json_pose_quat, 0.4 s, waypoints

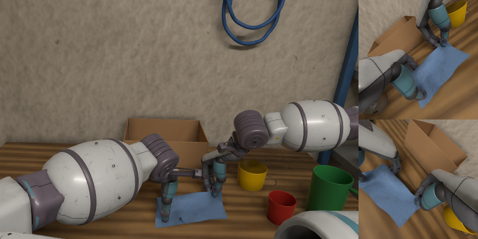R 655 204 916, -16 -3 -99, 88 44 -16, 0, tips 23 51 151, 30 71 154, 6 67 153. L 601 354 901, 0 -1 -100, -99 16 0, 70, tips 22 -12 153, 30 -103 155, 6 -103 154. Camera -117 417 1447, 93 -11 -35, -9 -99 7
{"right": {"position": [0.655, 0.204, 0.916], "rotation": [0.063, -0.526, -0.847, 0.054], "gripper": 0.000, "thumb": [0.023, 0.051, 0.151], "index": [0.030, 0.071, 0.154], "middle": [0.006, 0.067, 0.153]}, "left": {"position": [0.601, 0.354, 0.901], "rotation": [0.004, 0.649, -0.761, 0.005], "gripper": 0.070, "thumb": [0.022, -0.012, 0.153], "index": [0.030, -0.103, 0.155], "middle": [0.006, -0.103, 0.154]}}

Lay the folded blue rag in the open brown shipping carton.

{"right": {"thumb": [0.023, 0.059, 0.149], "index": [0.030, 0.062, 0.151], "middle": [0.006, 0.067, 0.152]}, "left": {"position": [0.600, 0.356, 0.901], "rotation": [0.008, 0.648, -0.761, 0.002], "gripper": 0.071, "thumb": [0.020, -0.012, 0.153], "index": [0.030, -0.102, 0.155]}}
